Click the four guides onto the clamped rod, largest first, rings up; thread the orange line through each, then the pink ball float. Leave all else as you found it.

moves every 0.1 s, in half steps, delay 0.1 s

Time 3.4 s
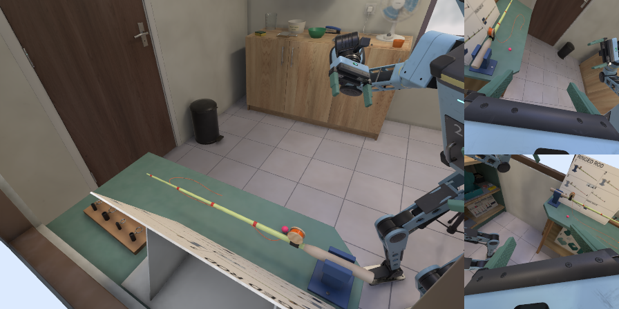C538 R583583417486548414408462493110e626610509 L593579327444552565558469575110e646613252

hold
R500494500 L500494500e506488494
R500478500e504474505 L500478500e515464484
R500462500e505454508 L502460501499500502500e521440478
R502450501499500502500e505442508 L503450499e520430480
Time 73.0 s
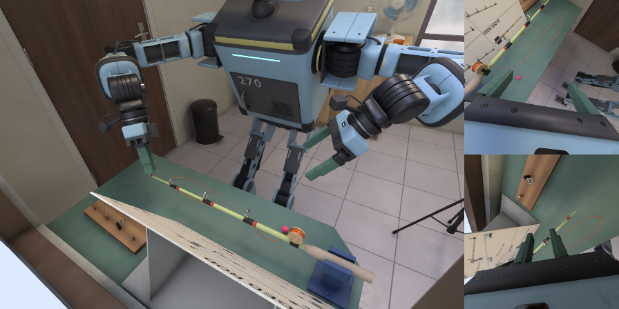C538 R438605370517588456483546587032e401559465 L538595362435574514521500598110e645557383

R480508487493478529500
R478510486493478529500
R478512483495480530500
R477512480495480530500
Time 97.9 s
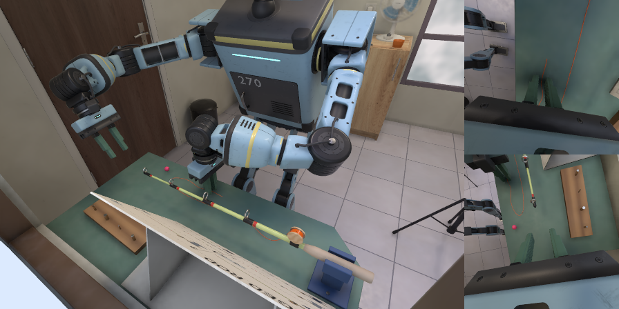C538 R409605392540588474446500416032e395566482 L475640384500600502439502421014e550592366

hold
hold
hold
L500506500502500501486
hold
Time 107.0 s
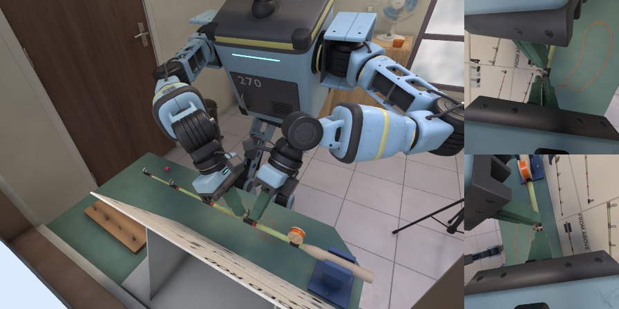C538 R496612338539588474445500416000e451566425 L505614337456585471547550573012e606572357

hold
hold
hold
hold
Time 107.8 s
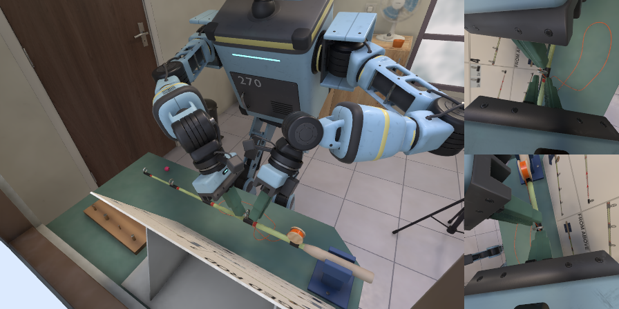C538 R496612338539588474445500416000e451566425 L505614337456585471547550573013e606572357

hold
R485502512501500503500 L500500500500500500521
R469502523
R457502529502500504500
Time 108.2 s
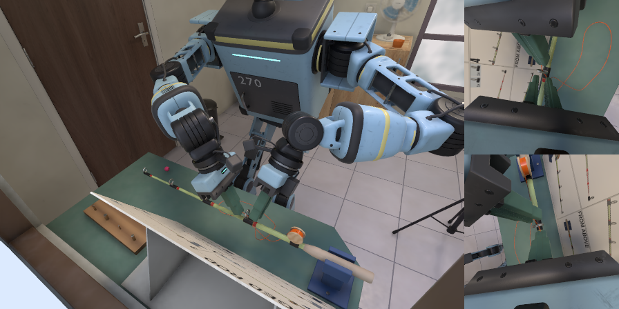C538 R494612340538589474445499416000e449566426 L505614336456585471547550573020e606572357

R456502531 L496500502
R457500529502500504500 L484504502503504507500
R457500529504500505500 L468506505505508510500
R461500527 L459506516505506508500
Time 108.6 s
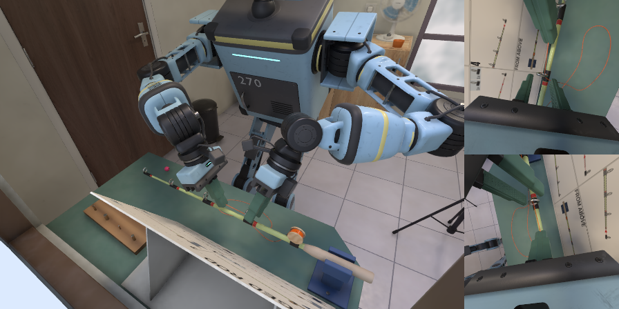C538 R485612346536590475445499417000e438567430 L503614337453584473547550573034e606572357

R466502523503500502500 L452502526
R480502516 L448500533
R494500506 L449500534e447502490
L455502533
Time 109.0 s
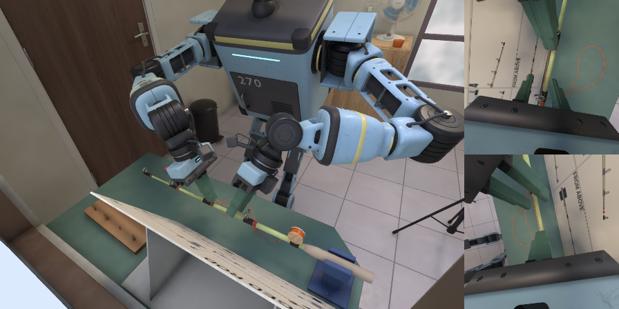C538 R479612350534591477445500417000e432567434 L492615343451583475547550572034e598575356

L461500527
L476502515
L491500506
L500500500
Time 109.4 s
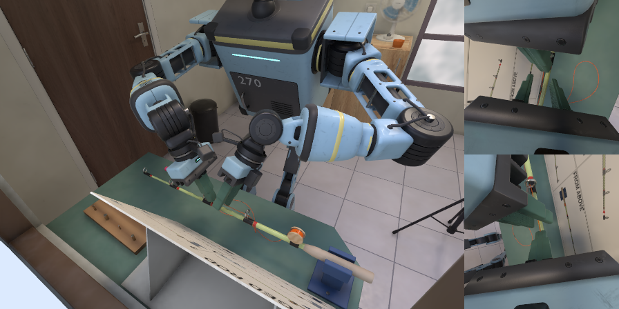C538 R479612350534591477445500416000e432567434 L485615347451583475547550573034e589576354

hold
hold
hold
L504500498
L507500497500500500466
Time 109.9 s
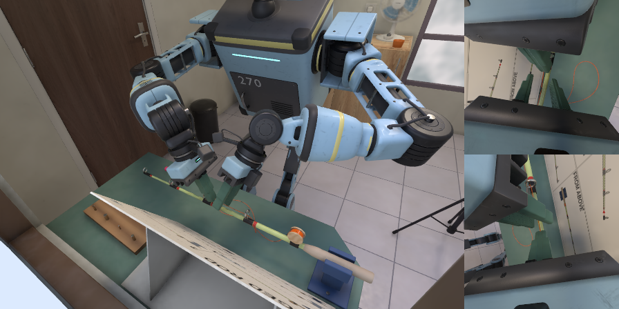C538 R479612350534591477445500416000e432567434 L485615347451583475547550572034e589576354

L506500499
hold
hold
hold
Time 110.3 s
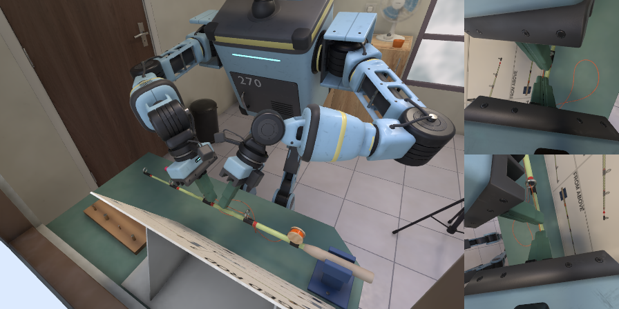C538 R479612350534591477445500416000e432567434 L486615347451583475547550572000e590576354

hold
R500500500500500500529
hold
hold
hold
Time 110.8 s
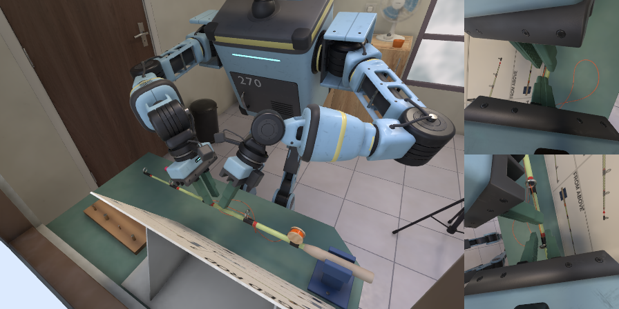C538 R479612350534591477445500416024e432567434 L486615347451583475547550572000e590576354

hold
hold
R490502505
R472504518498500496500
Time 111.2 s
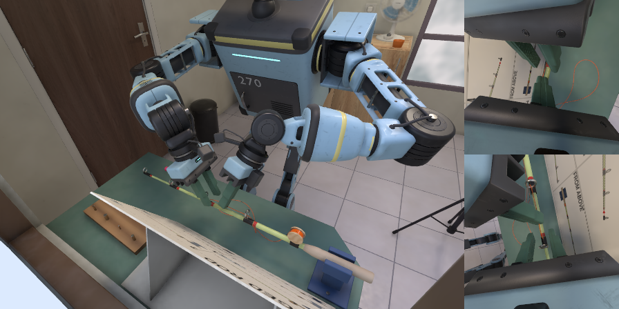C538 R479612350534591477445500416029e432567434 L486615347451583475547550572000e590576354

R459506526495500492500
R457506529494500491500
R469504523
R486502510499500497500
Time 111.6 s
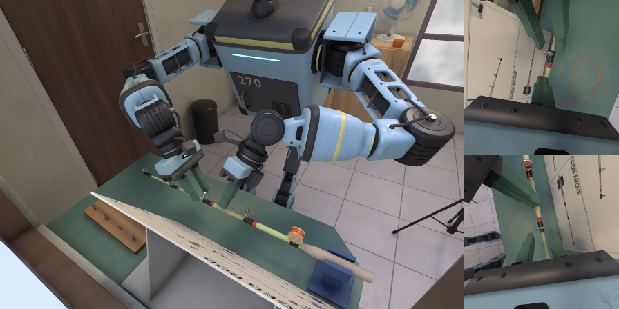C538 R472613355538589474445499417029e423569440 L486615347451583475547550572000e590576354

R497502501
hold
hold
L492496505
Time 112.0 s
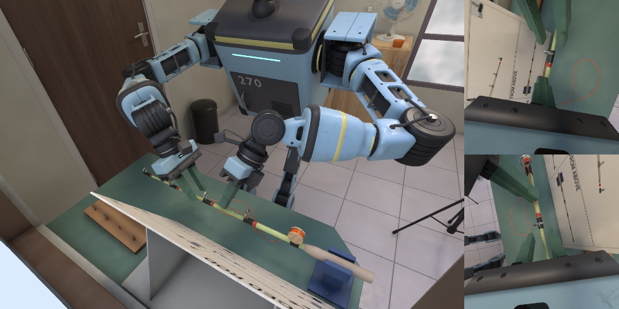C538 R470614356539588474445500417029e421570442 L486615347451583475547550572000e590576354

L485494509
L482496512
L481498514
L482500512
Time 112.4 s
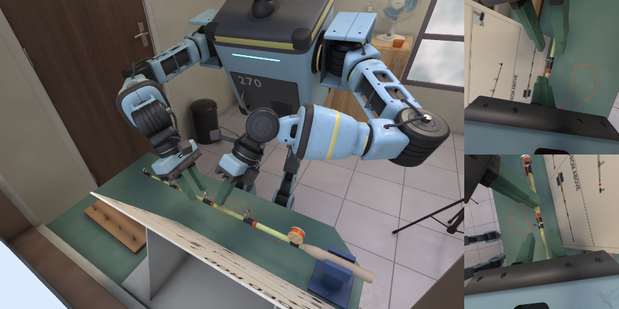C538 R470614356539588474445500417029e421570442 L483614349451583475547550572000e587576354

L482502512
L482504512
L483504511
L490502505
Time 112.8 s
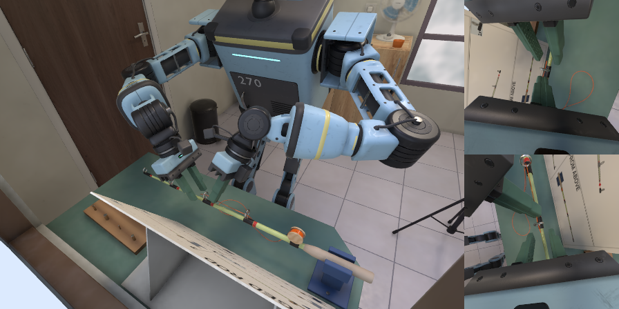C538 R470614356539588474445500417029e421570442 L480615351451583475547550572000e583577354

hold
L500500500
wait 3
R504500498
R508500495500500500471
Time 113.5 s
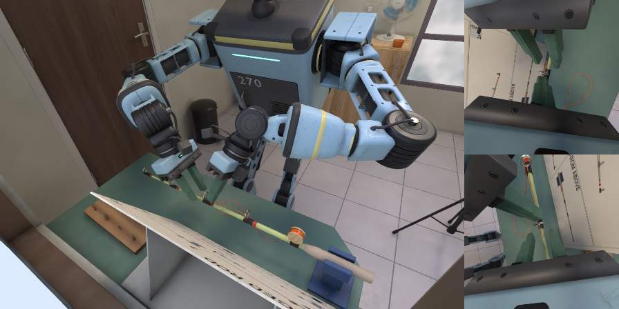C538 R470614356539588474445500417029e421570442 L479615352451583475547550572000e582577354

hold
hold
hold
L500500500500500500531
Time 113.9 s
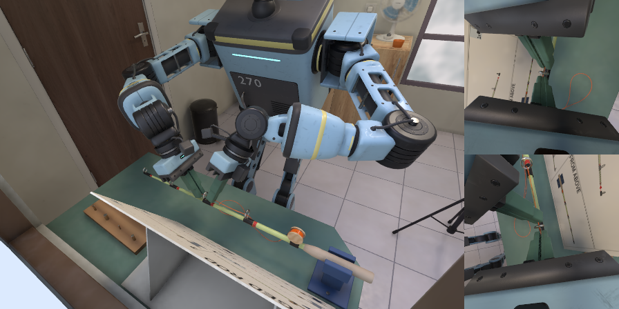C538 R471614355539588474445500417000e422570441 L479615352451583475547550572000e582577354

hold
hold
hold
R496500502 L497500501
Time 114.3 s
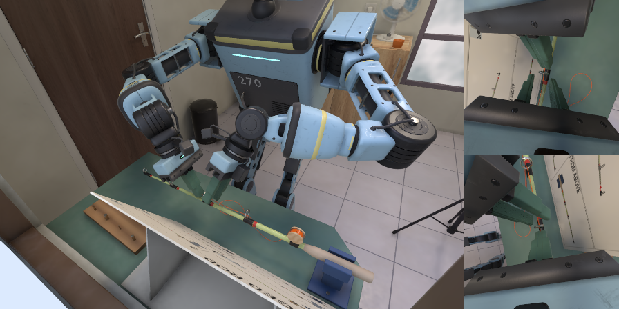C538 R471614355539588474445500417000e422570441 L479615352451583475547550572031e582577354

R480498513502500501500 L485502509
R459498526502500504500 L470502516
R446496532502500504500 L460502524
R445496533504500505500 L457500527
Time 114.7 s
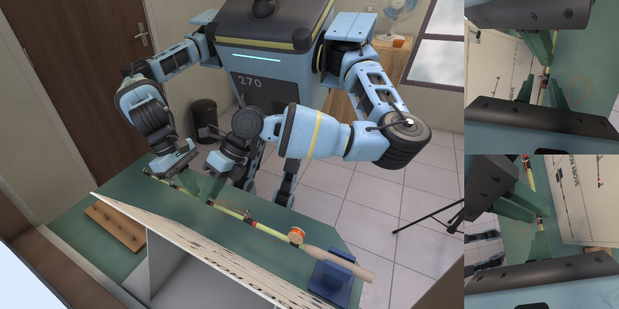C538 R467613358538589475445500417000e419570444 L476615354451583475547550572031e578577354

R450496532504498505500 L457500527
R455496528504498505500 L458500525
R472498518502500504500 L460500524e456494505
L465498520
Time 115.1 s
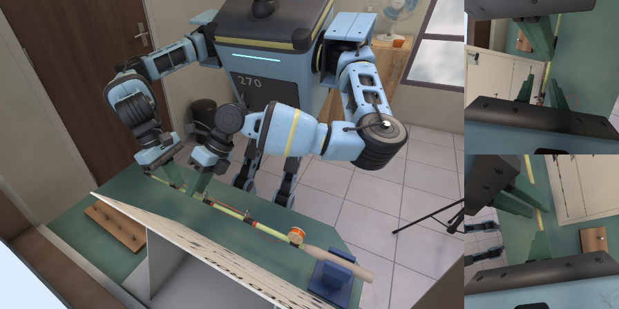C538 R457613364535591477445500416000e413568450 L468615359451583475547550573031e568578355

L480498513
hold
hold
hold
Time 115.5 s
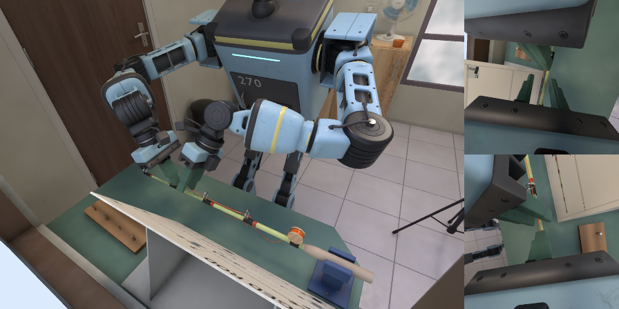C538 R455613366534591477445500416000e412568451 L462615362451583475547550573031e563577356

hold
hold
L503500499500500500469
hold
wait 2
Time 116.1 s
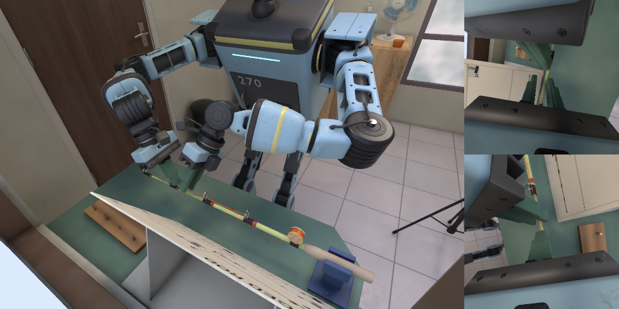C538 R455613366534591477445500416000e412568451 L462615362451583475547550572013e563577356

hold
hold
hold
R500500500500500500527
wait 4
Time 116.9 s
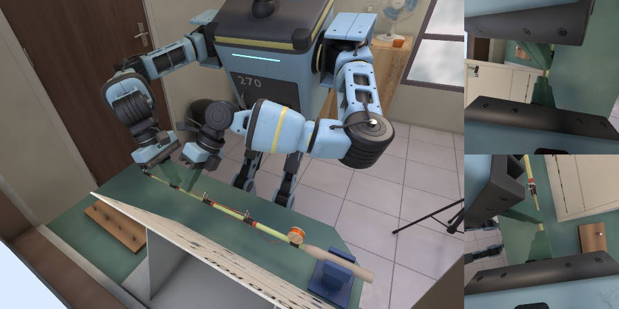C538 R455613366534591477445500416000e412568451 L462615362451583475547550573000e563577356

hold
hold
hold
R490502505499500497500
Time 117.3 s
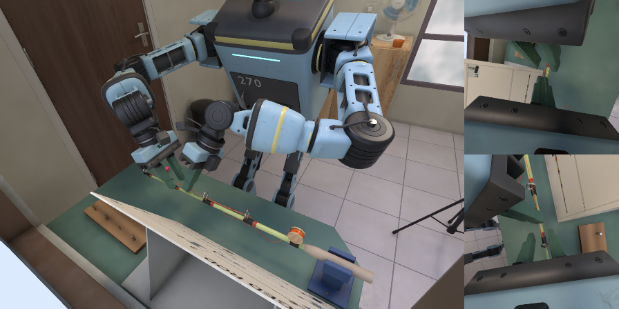C538 R455613366534591477445500416027e412568451 L462615362451583475547550573000e563577356

R472506518496500495500
R461508527495500492500
R458508528495500492500
R468506520497500493500
